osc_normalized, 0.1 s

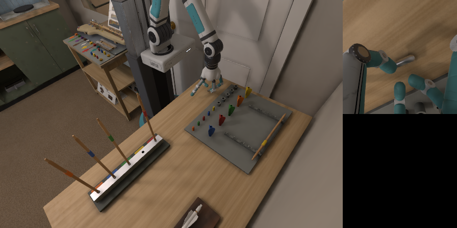R 444 -30 26, -1 0 -100, 100 -6 -1, 26, tips 0 -21 132, 111 -36 131, 12 17 133, -12 17 133, -113 -37 129. Base. Camera 837 -693 718, -49 42 -76, 74 66 -11

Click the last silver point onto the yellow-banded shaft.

[-0.001, -0.020, 0.006, 0.000, 0.000, 0.000, 0.68, 0.000, 0.000, 0.000, 0.000, 0.000, 0.000, 0.000, 0.000, 0.000, 0.000, 0.000, 0.000, 0.000, 0.000, 0.000, 0.000, 0.000, 0.000]
